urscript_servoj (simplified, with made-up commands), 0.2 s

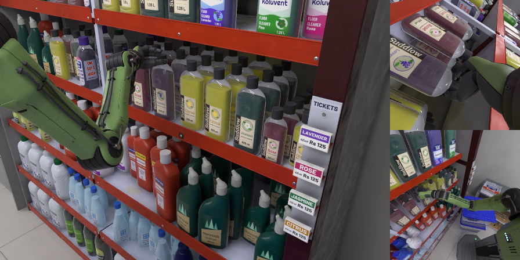R joints 20 22 107 -44 -65, 658 -345 228, 68 -73 -12, 73 68 0, 28, tips 16 24 124, 22 67 126, 4 68 125, -13 61 121. Torso joints 930. Base. Camera -434 -622 534, 88 13 -46, 14 -99 0
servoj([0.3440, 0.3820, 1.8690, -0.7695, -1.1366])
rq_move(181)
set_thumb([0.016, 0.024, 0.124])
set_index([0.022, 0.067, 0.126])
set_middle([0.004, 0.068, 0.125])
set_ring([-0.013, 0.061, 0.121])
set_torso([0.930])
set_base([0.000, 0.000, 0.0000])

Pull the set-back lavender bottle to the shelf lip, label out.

servoj([0.3318, 0.3854, 1.8722, -0.7531, -1.1309])
rq_move(221)
set_thumb([0.015, 0.051, 0.115])
set_index([0.020, 0.050, 0.120])
set_middle([0.005, 0.060, 0.123])
set_base([0.000, 0.000, -0.0003])
